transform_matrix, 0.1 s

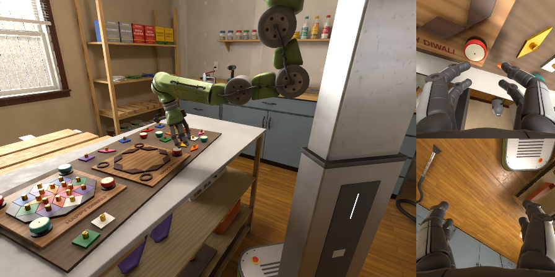R 315 -425 148, 0 0 -100, 0 100 0, 126, tips 18 -74 147, 18 74 147, -18 74 147, -18 -74 147. L 260 477 77, -8 -30 -95, 97 -25 0, 53, tips 18 35 147, 18 -35 146, -18 -35 147, -18 34 146. Base. Camera -613 558 442, 91 -19 -37, -20 -98 2
right matrix: -1.000 0.000 -0.002 0.315 0.000 1.000 0.000 -0.425 0.002 0.000 -1.000 0.148; gripper: 0.126; thumb: 0.018 -0.074 0.147; index: 0.018 0.074 0.147; middle: -0.018 0.074 0.147; ring: -0.018 -0.074 0.147
left matrix: 0.241 0.968 -0.076 0.260 0.919 -0.253 -0.302 0.477 -0.311 0.003 -0.950 0.077; gripper: 0.053; thumb: 0.018 0.035 0.147; index: 0.018 -0.035 0.146; middle: -0.018 -0.035 0.147; ring: -0.018 0.034 0.146
base: 0.000 0.000 0.000

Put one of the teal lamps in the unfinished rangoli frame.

right matrix: -1.000 0.000 -0.001 0.315 0.000 1.000 0.001 -0.425 0.001 0.001 -1.000 0.148
left matrix: 0.203 0.976 -0.072 0.298 0.917 -0.216 -0.334 0.441 -0.342 0.002 -0.940 0.080; middle: -0.018 -0.034 0.146
